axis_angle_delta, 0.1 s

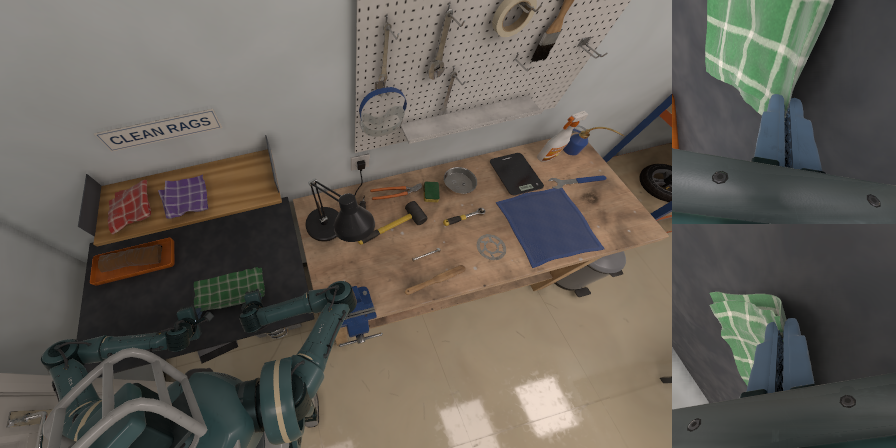R 418 -100 32, 60 4 -80, -80 -3 -60, 2. L 411 132 33, 60 4 -80, -80 -3 -60, 2. Base. Camera 30 -377 1218, 47 -6 -88, -20 -98 -4

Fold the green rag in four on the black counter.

right position: -1.2 -0.1 -1.0; gripper: 0.1
left position: -1.3 0.0 -1.0; gripper: 0.1
